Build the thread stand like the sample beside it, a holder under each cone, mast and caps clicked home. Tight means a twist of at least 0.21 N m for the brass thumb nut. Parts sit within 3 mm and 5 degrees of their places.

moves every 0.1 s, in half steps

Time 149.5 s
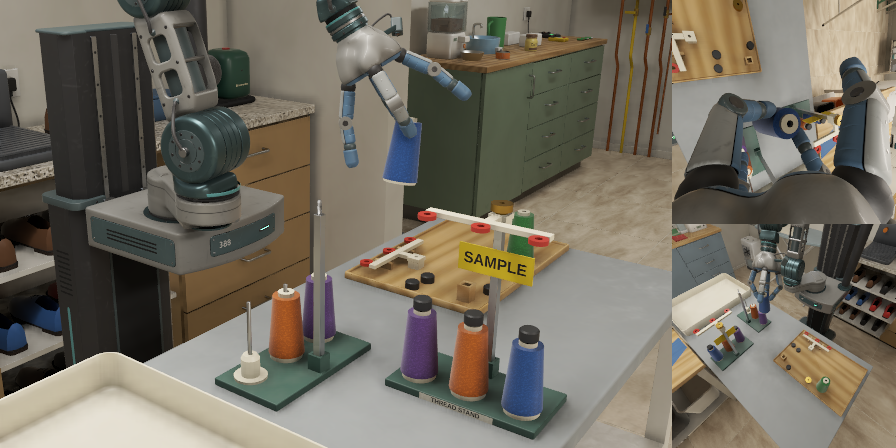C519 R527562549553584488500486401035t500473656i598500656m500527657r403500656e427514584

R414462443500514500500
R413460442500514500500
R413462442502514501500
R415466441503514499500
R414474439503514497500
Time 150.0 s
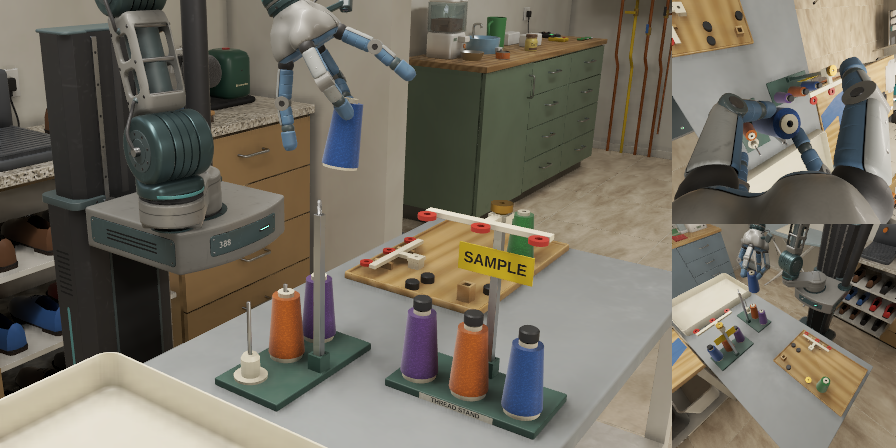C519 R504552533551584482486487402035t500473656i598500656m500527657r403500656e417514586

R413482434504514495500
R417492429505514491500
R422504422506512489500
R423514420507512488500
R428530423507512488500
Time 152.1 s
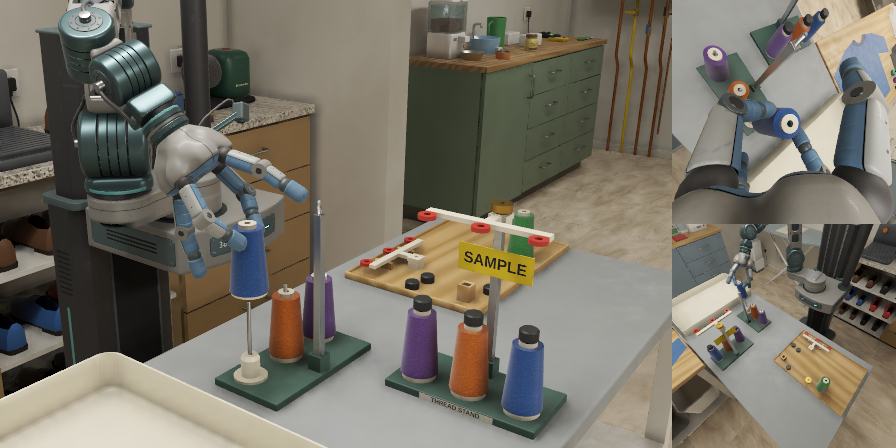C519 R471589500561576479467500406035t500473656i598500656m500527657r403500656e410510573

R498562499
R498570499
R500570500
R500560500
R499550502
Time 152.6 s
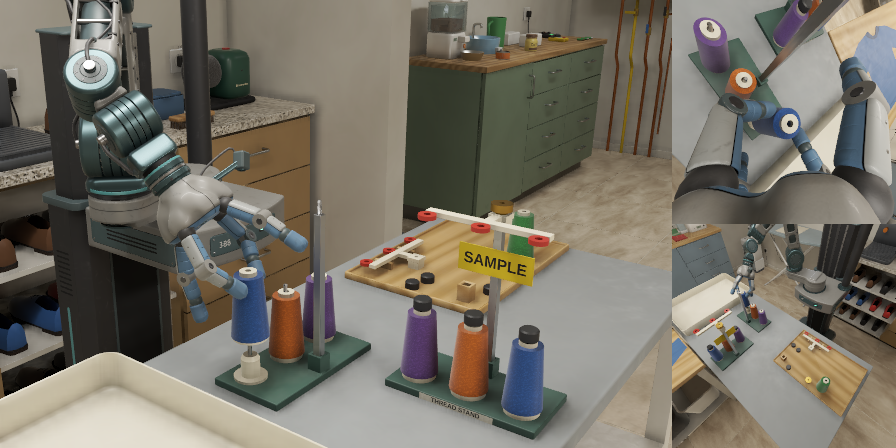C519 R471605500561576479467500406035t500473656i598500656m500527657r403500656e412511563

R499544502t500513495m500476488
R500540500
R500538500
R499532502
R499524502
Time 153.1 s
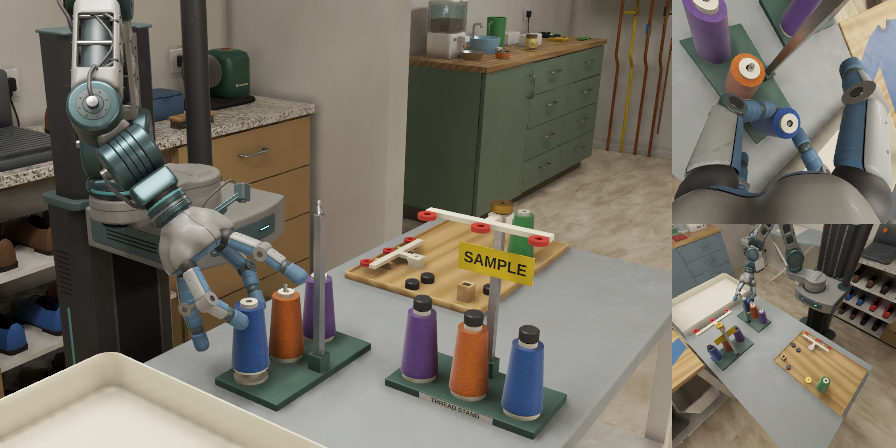C519 R471617500561576479467500406035t500472657i598500656m500526657r403500656e414513555

R500516500
R500508500
R500502500
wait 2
Rt500510496m500482492
R500500500t500503499m500494498
Rt500499500m500501500
Rt500497500m500503500
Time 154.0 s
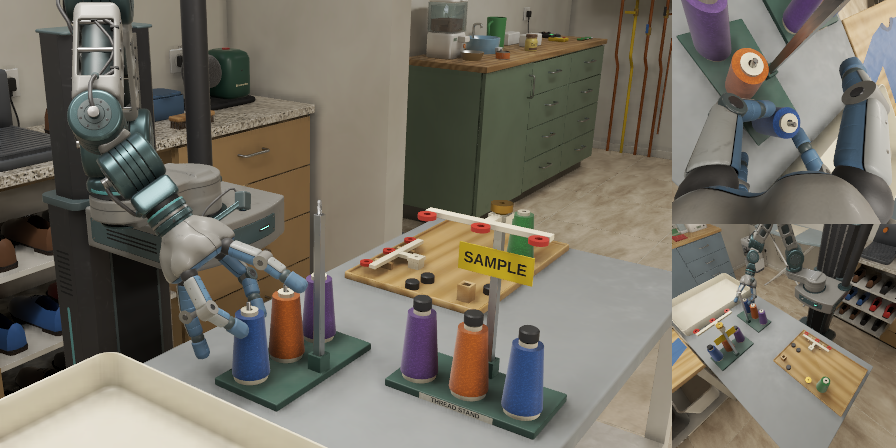C519 R471619500561576479467500406037t500471657i598500656m500527657r403500656e414514553

Rt500495500m500505500
Rt500489500i513500493m500512500r487500493
Rt500492500i515500491r483500490
Ri515500491m500507500r483500490
Ri514500490r486500490
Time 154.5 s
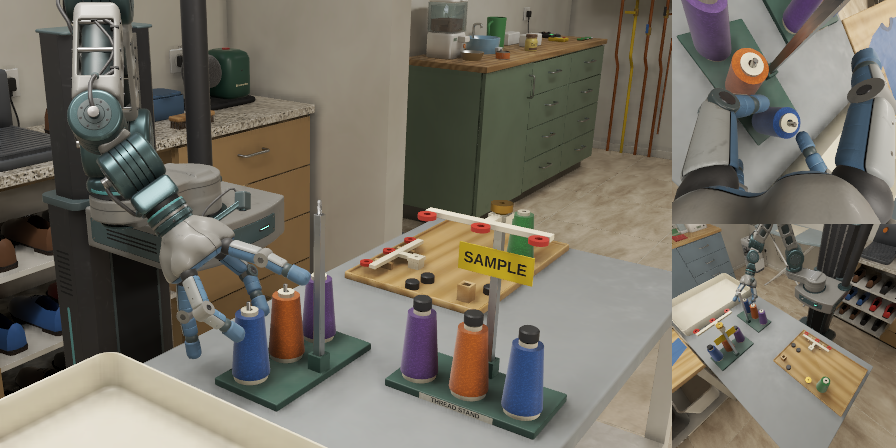C519 R471619500561576479467500406058t500461657i609500649m500538658r391500650e414514553

Ri511500492r489500491
Ri509500493
Ri505500495r495500496
hold
hold
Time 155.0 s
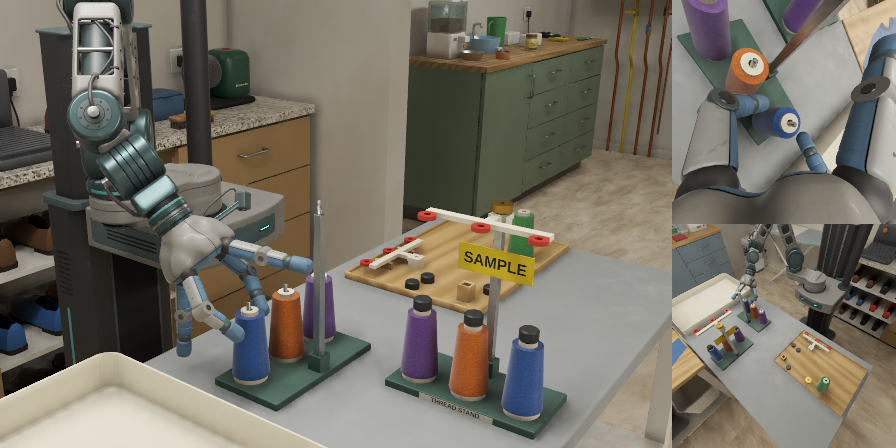C519 R471619500561576479467500406059t500461657i623500639m500539657r377500639e414514553

R500480500i501500499r499500499
R500456500
R500434500
R500420500
R500410500e482490561
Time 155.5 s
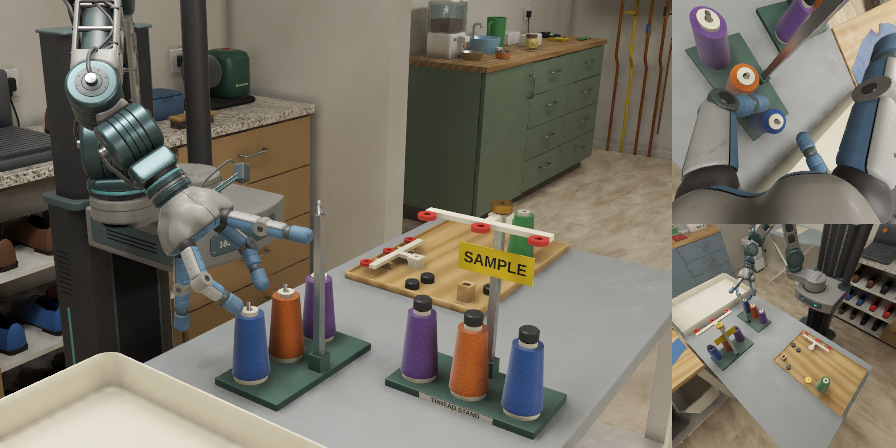C519 R471606500561576479467500406059t500461657i624500638m500539657r376500638e412511563

R500406500
R500410500
R503418499
R503436499
R500454500
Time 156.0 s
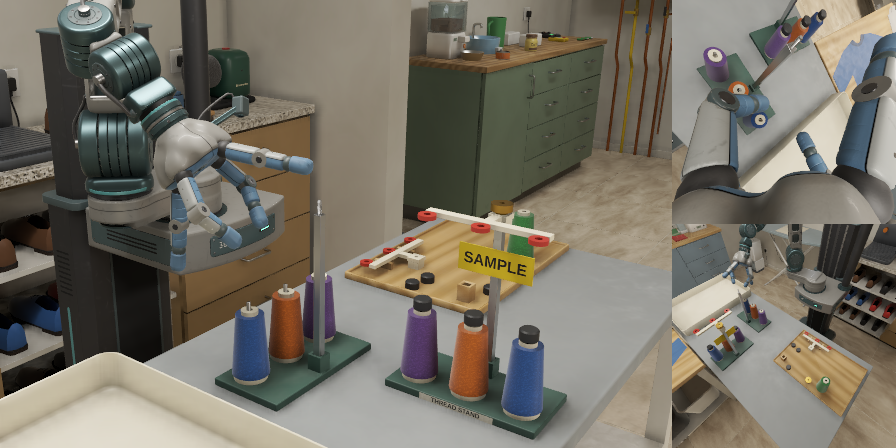C519 R471586500561577478467500406059t500461657i624500638m500539657r376500638e410510574

R500474500
R502488501
R500496500
R500498500
hold
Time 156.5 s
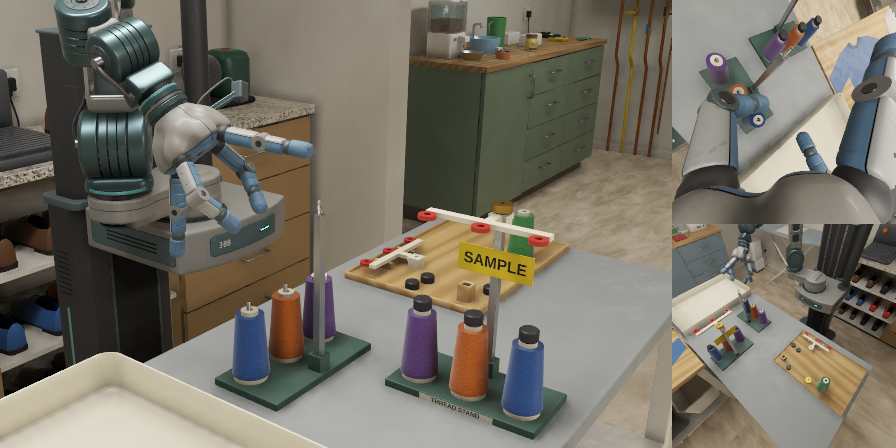C519 R471581500561577479467500406059t500461657i624500638m500539657r376500638e409510575

hold
Rt500499501
Rt500492503i496500503m500508502r504500503
Rt500475505i487500510m500525505r513500510
Rt500458502i477500516m500543503r523500516
Rt500458498i474500515m500545498r525500515
Rt500470495m500532495r519500510
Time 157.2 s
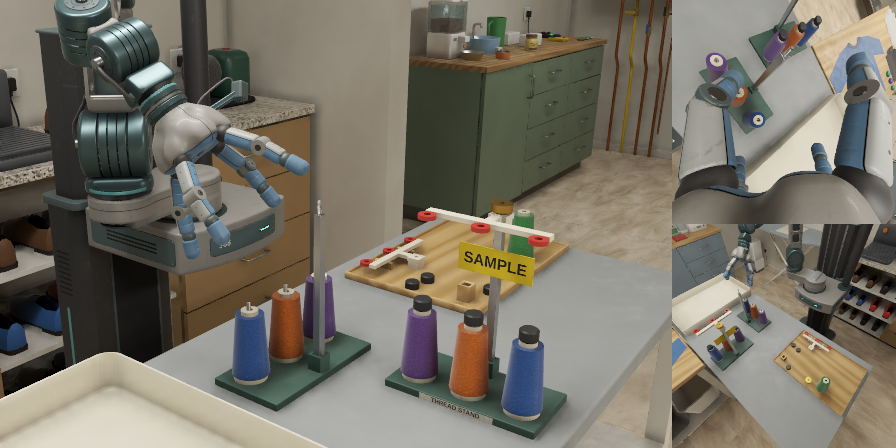C519 R471581500561576479467500406137t500420661i604500652m500577662r396500653e409510575

Rt500486496i489500505
Rm500507498
Rr502500501
R502498501t500506500i493500500m500495499r507500500
R517492513t500512500i487500500m500488500r513500500
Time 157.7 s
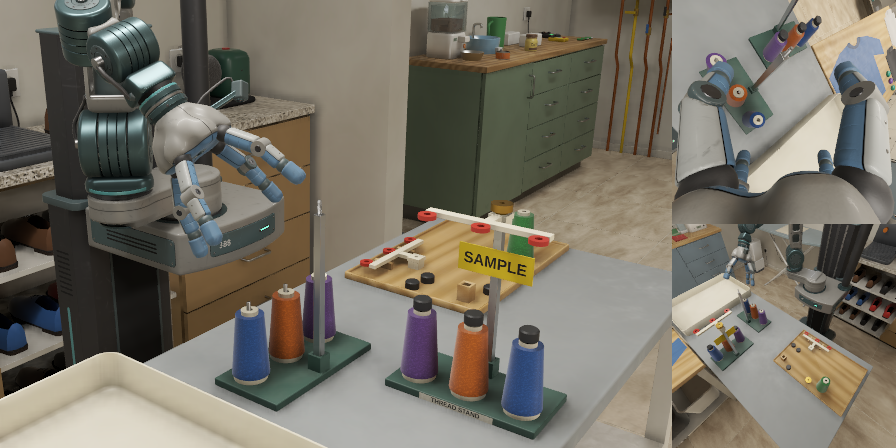C519 R471580500561576479467500406160t500410658i590500658m500590658r410500657e409510575

R533482527497500501500t500512500i488500500r512500500
R552472545495498502500t500511500i489500500m500489500r512500500
R563464555492498504500t500512500i489500500m500489500r512500500
R572462560492498504500t500512500i489500500m500489500r512500500
R575460564495498502500t500511500i489500500m500489500r512500500e488514534
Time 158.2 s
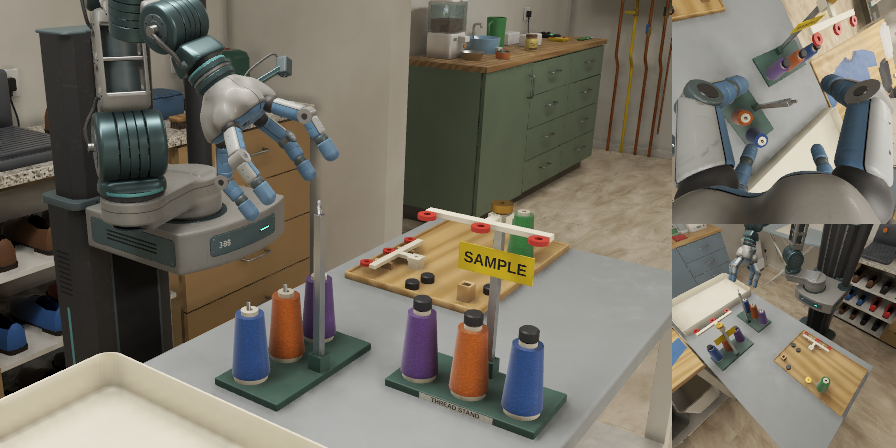C519 R484573512559577476468495405127t500428658i574500658m500574658r427500658e410511586

R577458564495498502500t500511500i489500500m500489500r512500500
R575458564492498504500t500512500i489500500m500489500r512500500
R577460564492498504500t500512500i489500500m500489500r512500500
R577462564495498502500t500512500i488500500m500489500r512500500
R579470563497496501500t500512500i488500500m500489500r512500500
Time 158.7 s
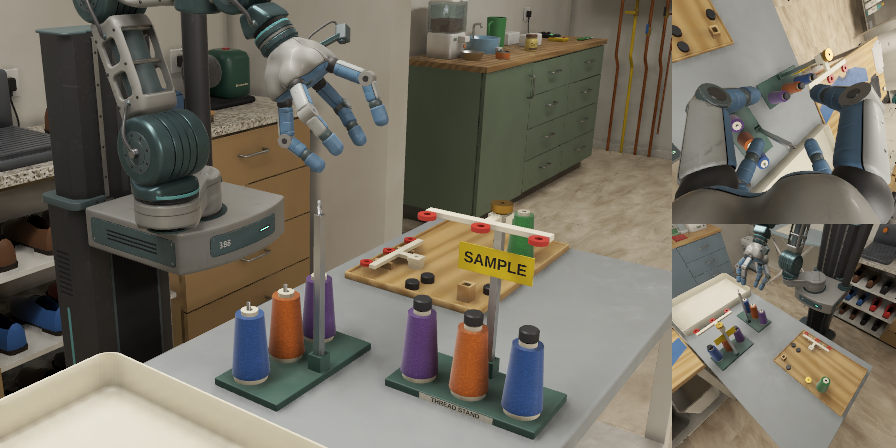C519 R506561530558577472470489405089t500448658i556500658m500557658r446500658e408516588

R581482564500494500500t500512500i488500500m500488500r512500500
R583500564505492498500t500512500i488500500m500488500r512500500
R579514563510492497500t500513500i488500500m500487500r512500500
R570532564511492504500t500511500i487500500m500487500r513500500
R563546568510490512500t500506500i488500500m500487500r511500500
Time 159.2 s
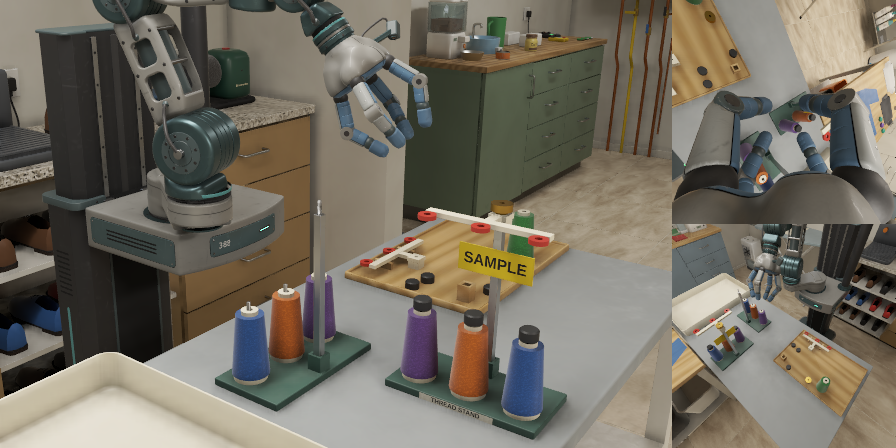C519 R527565548558580482477495403052t500467658i538500658m500539658r464500658e418516581

R548560571509492522500t500503500i494500500m500494500r506500500
R538568571507492528500m500497499r501500499e575482481
R531572571505492532500t500505499i494500498m500494498r506500498e584480486
R530572569505494534500t500501500i497500500m500497500r501500500e593484496
R530572570507494534500i498500500m500498500
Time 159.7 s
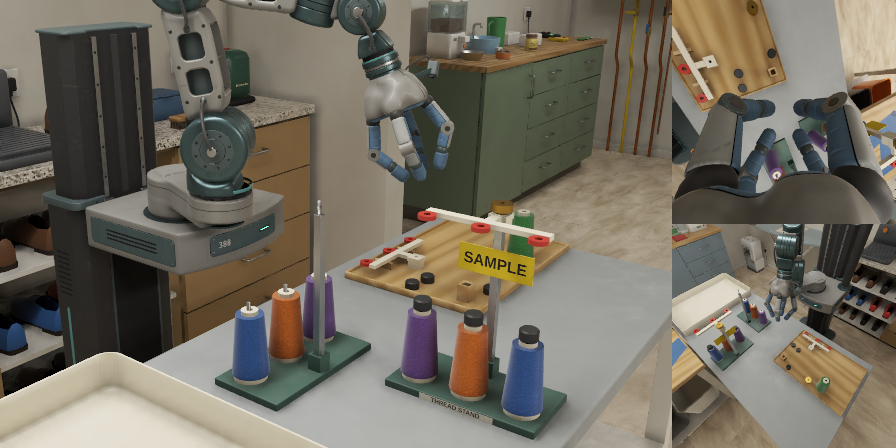C519 R536584567535593490485495401041t500471657i530500657m500531657r470500657e439511578

R530572570507492532500t500498500
R528572568507492532500
R528574568507492532500
R529572566508494531500
R525568558507494526500
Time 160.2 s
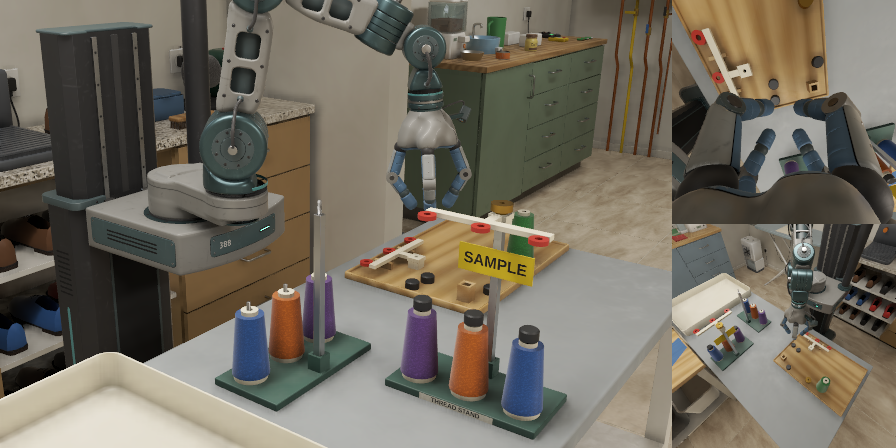C519 R543603585506600498492498400043t500469657i531500657m500531657r469500657e469511583

R515558540506496517500
R508546520504498508500
R502528507
R500514500
hold
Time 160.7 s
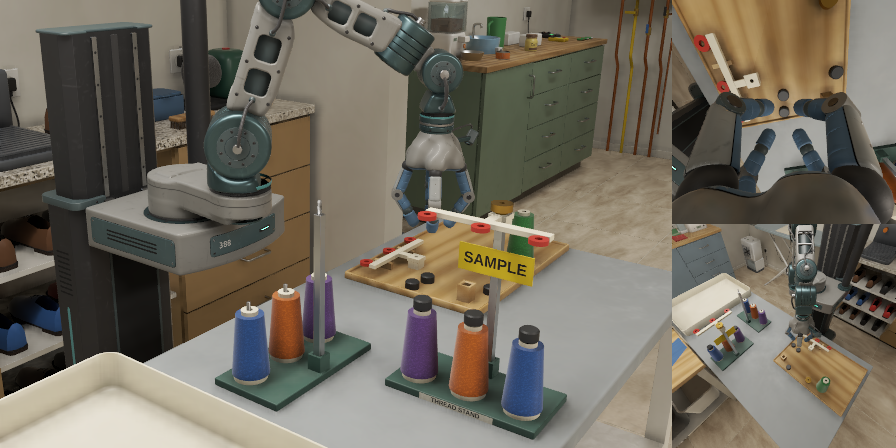C519 R544612589500600500494500400043t500469657i531500657m500531657r469500657e480513585

hold
hold
R500500500
R500504500
R500522500
R499544502
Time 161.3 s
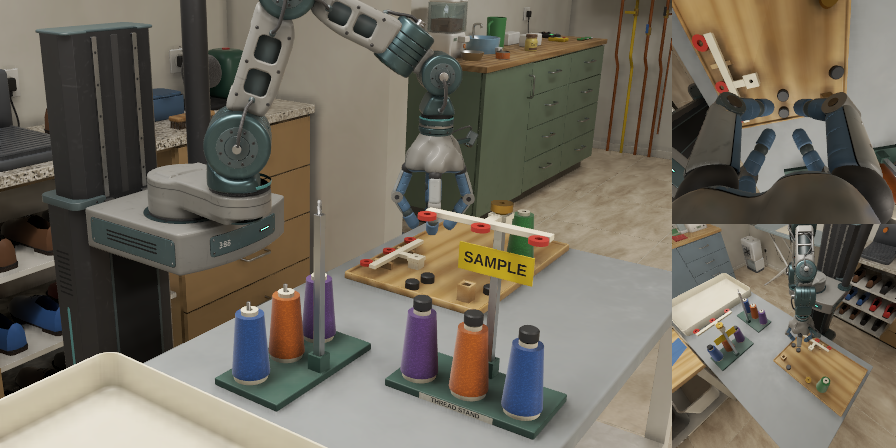C519 R544613589500600500494500400043t500469657i531500657m500531657r469500657e481514585

R499566502
R497578501
R498576499
R500566500
R500552500
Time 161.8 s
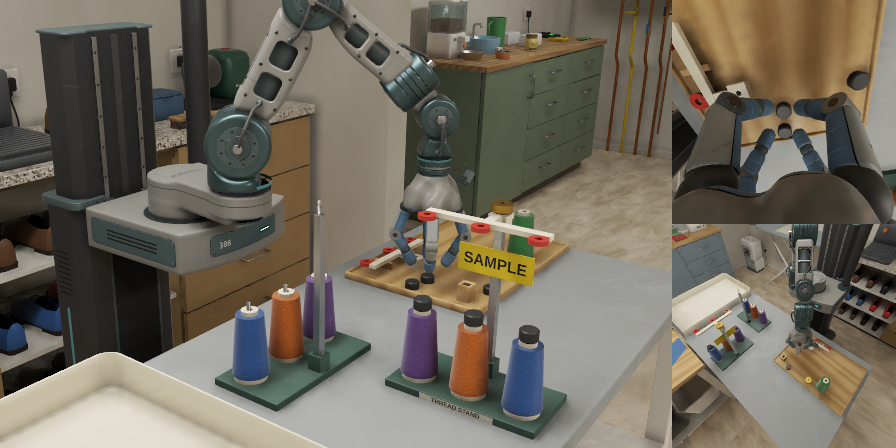C519 R544632589500600500494500400043t500469657i531500658m500531657r469500657e491518586

R500538500
R500522500
R500512500
hold
hold
